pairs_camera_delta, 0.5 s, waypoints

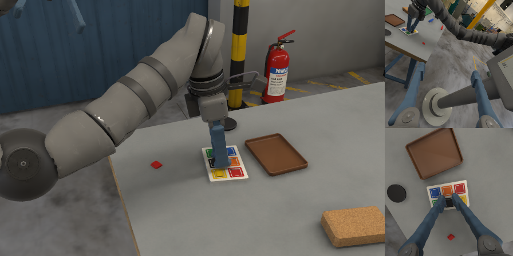R 58 57 803, 18 81 56, 13 55 -83, 17. L -326 -251 909, 20 83 -51, -84 -12 -53, 124. Camera 516, 0 -83 -56

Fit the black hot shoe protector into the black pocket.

R: position x=+0 y=+0 z=+1 grip=+15
